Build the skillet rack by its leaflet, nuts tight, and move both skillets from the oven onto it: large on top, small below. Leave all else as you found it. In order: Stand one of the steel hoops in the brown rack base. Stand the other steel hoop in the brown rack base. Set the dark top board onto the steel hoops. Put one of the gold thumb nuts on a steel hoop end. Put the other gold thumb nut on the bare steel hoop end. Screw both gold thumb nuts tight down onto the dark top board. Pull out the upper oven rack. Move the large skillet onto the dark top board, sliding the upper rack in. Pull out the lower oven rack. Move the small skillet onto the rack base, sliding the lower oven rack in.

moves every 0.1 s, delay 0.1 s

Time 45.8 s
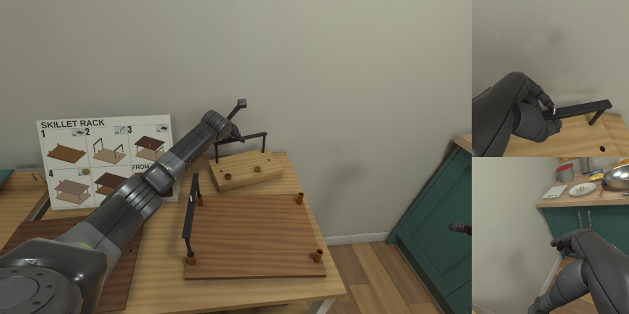C538 R613585314478558579596500527096t515488623i521606624m504606625r487607622l472604602e585624229 L504618431556579526542500409005t515468625i516439626m507456574r491460566l479461560e445593331 E530538

Lt500499499i500503499
Lt500490497i501510497m500500499r500499499l500500499
Lt502482494i503518493m500500497r500500497l500500497
Lt502476491i504523490l501500497
Lt502480493i503519493m500500497r500500497
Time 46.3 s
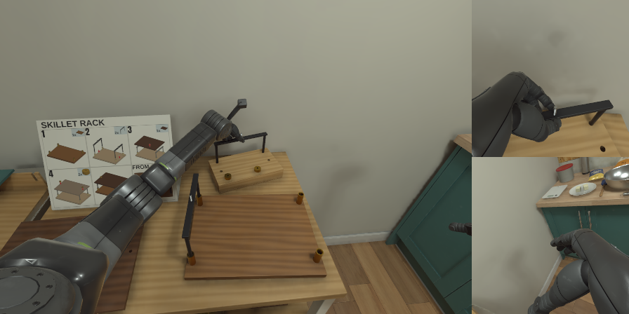C538 R613585314478558579596500527096t515488623i521606624m504606625r487607622l472604602e585624229 L504618431556579526542500409003t515467624i517442626m507456571r491460563l479461557e445593331 E530538

Lt502478492i502520492m500500497r500500497l501499498
Lt502477491i500521491m500500497l500500498
L500495499t503484494i502515494m500500497r499500497l500500498
L500487498m500500497r499500497l500500498
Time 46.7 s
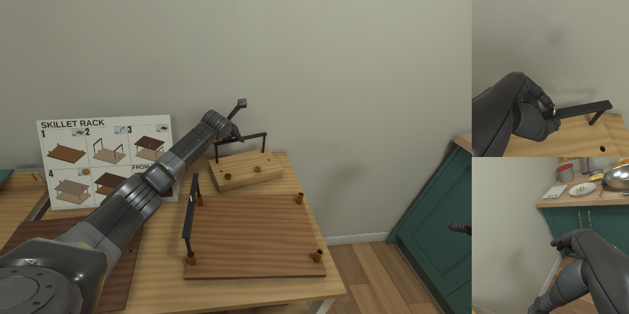C538 R613585314478558579596500527096t515488623i521606624m504606625r487607622l472604602e585624229 L504618431556579526542500409003t514466624i516441626m507456568r491460561l479460555e445593331 E530538

L500478499t503488496i502512495m500500497l500500498
L500473499t504485495i503514495m500500497r500499497l500499498
L500471498t504483494i503516494m500500497l500499498
L500471497t504481493i503518493e498488506
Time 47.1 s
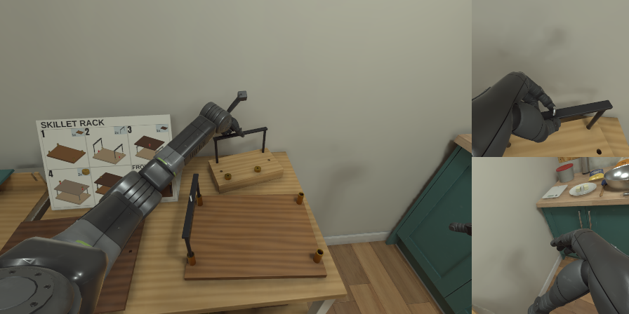C538 R613585314478558579596500527096t515488623i521606624m504606625r487607622l472604602e585624229 L504609431556579526542500409003t514467624i517441625m507456564r490459557l478459552e444591332 E530538

L503468494500503500500t504479492i503520491m500499498r500499499l500499499e496487506
L508467487500509500500t504478492i503522491r500498499l500499499
L514471477500516500500
L520482468500523500500t505478492
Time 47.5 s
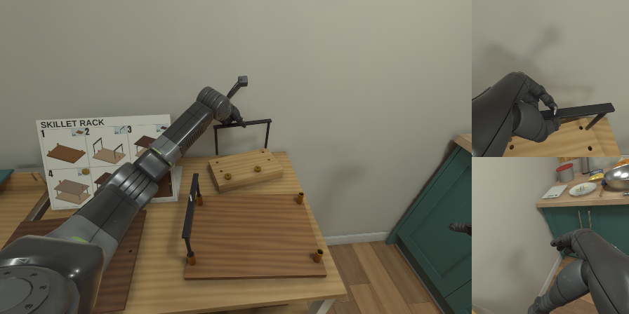C538 R613585314478558579596500527096t515488623i521606624m504606625r487607622l472604602e585624229 L507598426558579520532500405003t514466624i521442626m507455563r490458556l478458551e442587333 E530538

L524492462500528500500
L525496460500529500500
L526497460500529499500t509479492i498522490r499499500
L526498460500529499500
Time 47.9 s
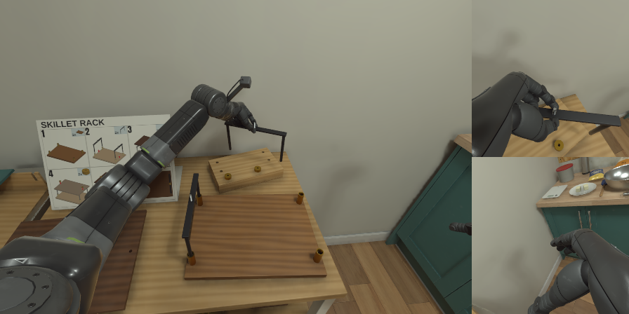C538 R613585314478558579596500527096t515488623i521606624m504606625r487607622l472604602e585624229 L519597408561579492488500401002t513465624i523442626m507455563r490457556l478458551e438588332 E530538

L527497460500529500500t510479492
L527497460500529500500i497523489
L528497460500529500500
L528497460500529499500t511479492
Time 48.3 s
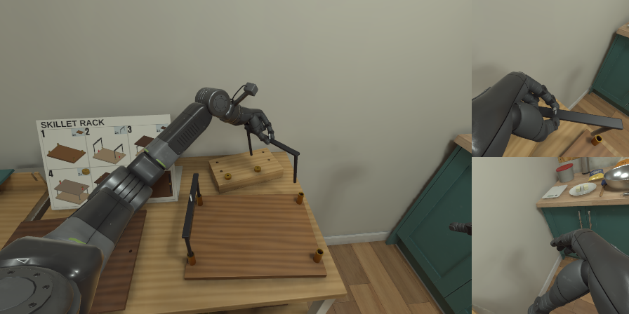C538 R613585314478558579596500527096t515488623i521606624m504606625r487607622l472604602e585624229 L529597392553579469450500414003t516467624i516442625m507455563r490457556l478458551e441589332 E530538

L528496460500529499500i503520491
L528497459500529500500
L528497460500529500500t496478491i503518492
L528497460500528500500
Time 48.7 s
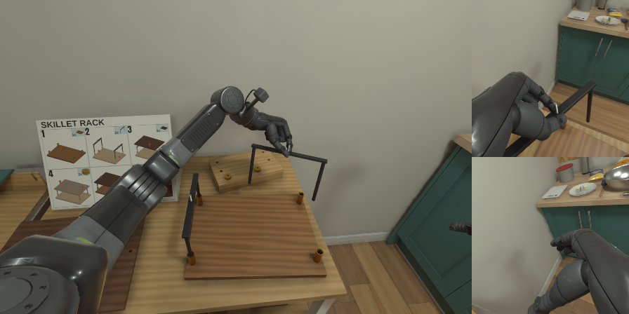C538 R613585314478558579596500527096t515488623i521606624m504606625r487607622l472604602e585624229 L539596377539579453422500437003t524466624i517442625m507455562r490457556l478458551e450588334 E530538

L527497460500528500500t496479492i503520492
L528497459500528500500
L526497462500527500500
L523499465500524500500t499480492i500524489
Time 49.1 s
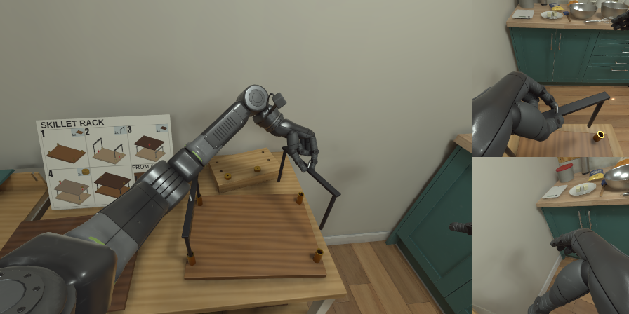C538 R613585314478558579596500527096t515488623i521606624m504606625r487607622l472604602e584624229 L550596359515579441403500476002t515464624i523441626m507455562r490457556l478458551e464586335 E530538

L517501473499518500500
L510505484500510500500t510481493i499525489
L503507494500504500500t514479493i504522491
L500509498t507479492
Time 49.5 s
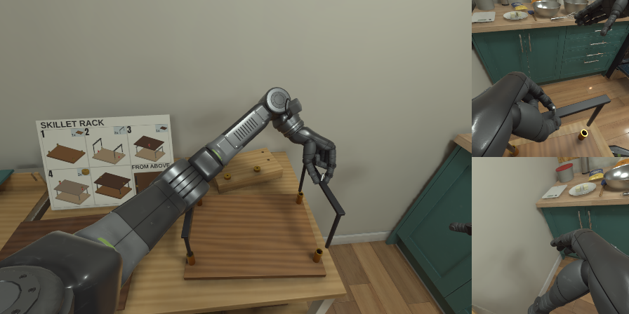C538 R613585314477558579596500527096t515488623i521606624m504606625r487607622l472604602e584624229 L554598353507579439401500489003t521466624i516442625m507455562r490457556l478458551e471585334 E530538

L499507500t500478492e498501499
Lt497479492e498498501
L499499500
L499498499
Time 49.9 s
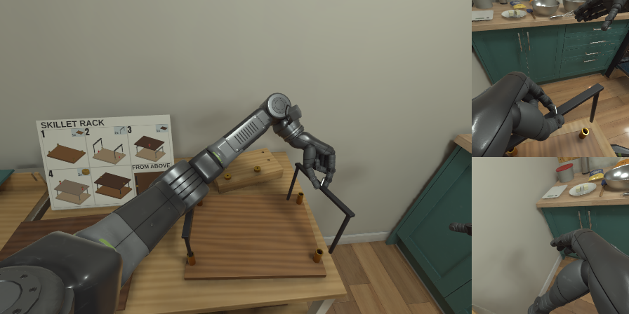C538 R613585314478558579596500527096t515488623i521606624m504606625r487607622l472604602e584624229 L554601353507579439401500489003t521466624i516441625m507455562r490457556l478458551e470585334 E530538

Lt498479492
hold
L499498499502504499500
L499499500503507497500
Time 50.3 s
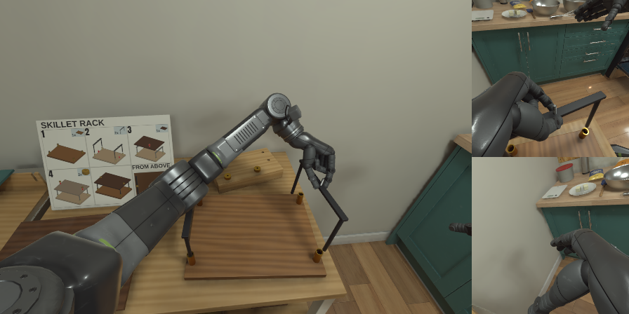C538 R613585314478558579596500527096t515488623i521606624m504606625r487607622l472604602e584624229 L554601353506580440400501493003t517466624i516441626m507455562r490457556l478458551e471585334 E530538

L500499500504509495500
L500498500504510495500
L500498499505510495500
L500498499505509496500
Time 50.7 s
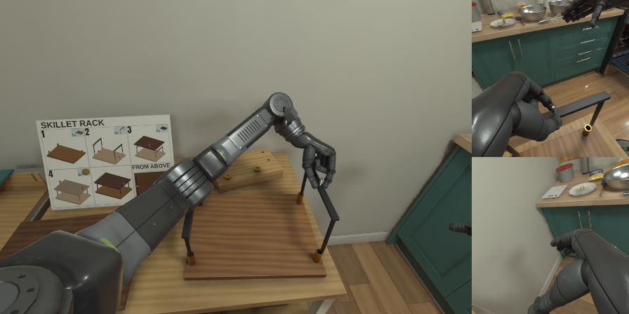C538 R613585314478558579596500527096t515488623i521606624m504606625r487607622l472604602e584624229 L554602354503583444401508506003t517466624i516441626m507455562r490457556l478458551e474583334 E530538

L499499499505509496500
L499498500504508496500
L499499499502506497500
hold
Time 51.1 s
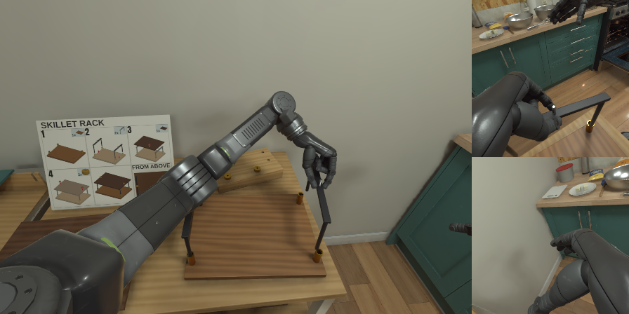C538 R613585314478558579596500527096t515488623i521606624m504606625r487607622l472604602e584624229 L554602354502585448402512516003t517466624i516441626m507455562r490457556l478458551e476582334 E530538

hold
hold
hold
Lt500479492i504522490
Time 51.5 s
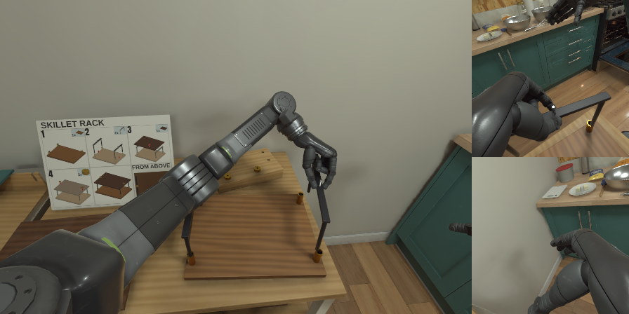C538 R613585314478558579596500527096t515488623i521606624m504606625r487607622l472604602e584624229 L554602354502585448402512517003t517466624i516441626m507455562r490457556l478458551e476581334 E530538

L498498499
hold
hold
hold
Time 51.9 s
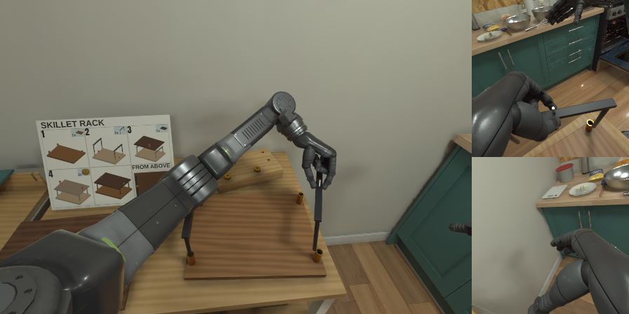C538 R613585314478558579596500527096t515488623i521606624m504606625r487607622l472604602e584624229 L554602354502585448402512516003t513466624i518441626m507455562r490457556l478458551e476582334 E530538

L499497500500496501500t505479492
L499496500500492503500
L499497500500490504500
L498497499500490504500
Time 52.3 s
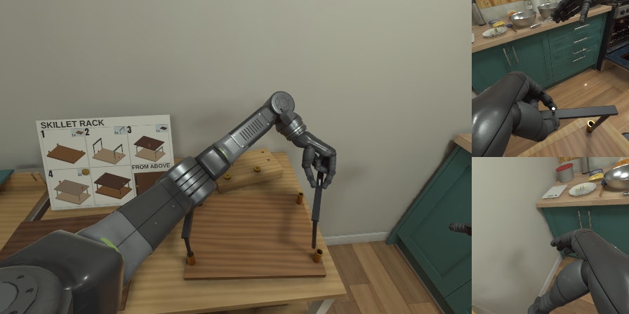C538 R613585314477558579596500527096t515488623i521606624m504606625r487607622l472604602e584624229 L554602354504585448400508506003t514466624i518441626m507455562r490457556l478458551e473583334 E530538

L498497499499490504500
L499497500499491504500t506479492
L499497500500491504500
L499497500500491504500
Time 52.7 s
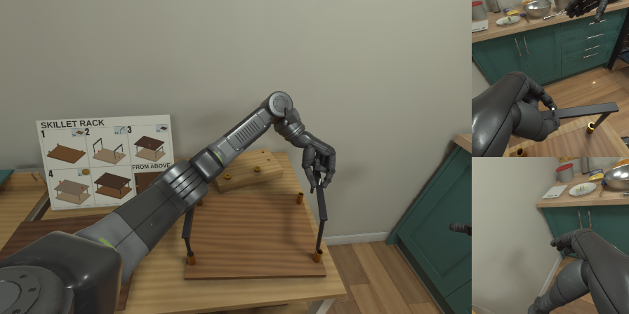C538 R613585314478558579596500527096t515488623i521606624m504606625r487607622l472604602e584624229 L554601354505585448400503494003t514466624i518441626m507455562r490457556l478458551e470585334 E530538

L499497499500490503500
L499497499500491503500
L499498499500495502500
hold
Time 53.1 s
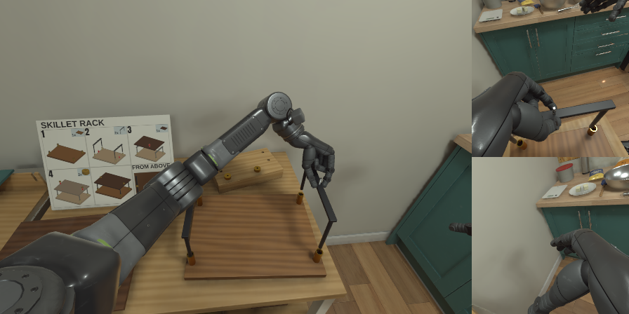C538 R613585314478558579596500527096t515488623i521606624m504606625r487607622l472604602e584624229 L554601354508585448401499483003t515466624i518441626m507455562r490457556l478458551e467586334 E530538

hold
Lt505478492
hold
L499499498501500501500
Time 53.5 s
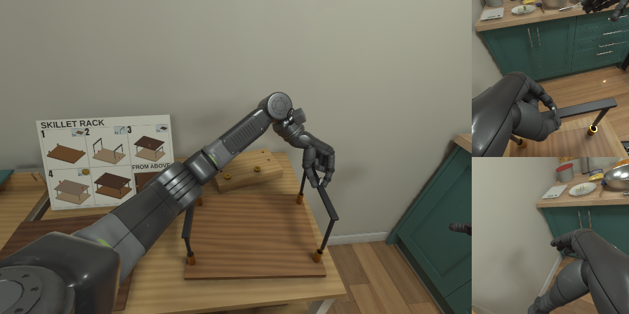C538 R613585314478558579596500527096t515488623i521606624m504606625r487607622l472604602e584624229 L554601354508585448401498483003t516466624i518441626m507455562r490457556l478458551e467586334 E530538

L500501497502501502500
L501502497502502502500
hold
hold
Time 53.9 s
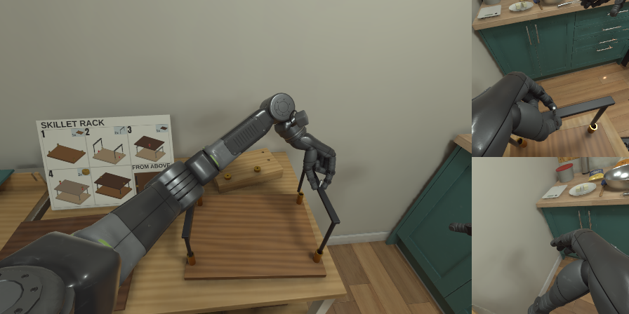C538 R613585314478558579596500527096t515488623i521606624m504606625r487607622l472604602e584624229 L554603354505586450401496485003t516466624i518441625m507455562r490457556l478458551e468586334 E530538

L499498499
hold
hold
L499496499501503500500
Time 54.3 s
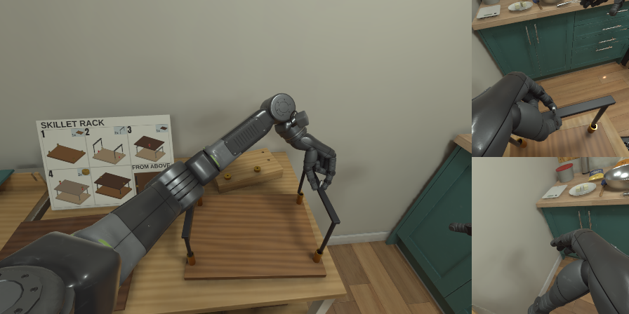C538 R613585314478558579596500527096t515488623i521606624m504606625r487607622l472604602e584624229 L554603354505586450401496485003t516466624i518441625m507455562r490457556l478458551e468586334 E530538

L500495499501506499500t505478491i502521491
L500495499501505499500
hold
L499498499
